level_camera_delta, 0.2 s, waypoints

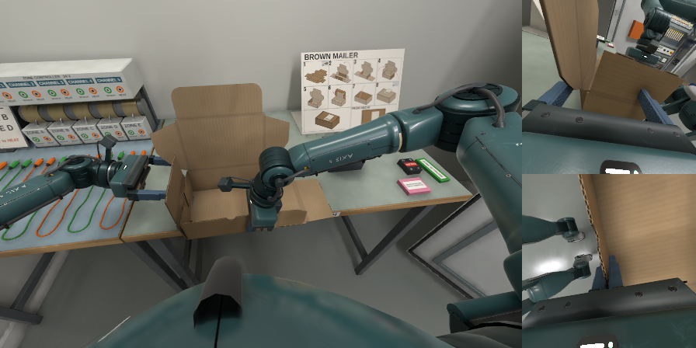R -27 456 260, -26 96 -3, -15 -1 99, 3. L -221 370 348, 98 18 10, 11 -8 -99, 110. Base. Head -9 46. Camera 1332, 0 72 70, 100 0 0

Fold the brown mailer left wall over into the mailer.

R501500500501500499498 L511502487505490502500 B500500500
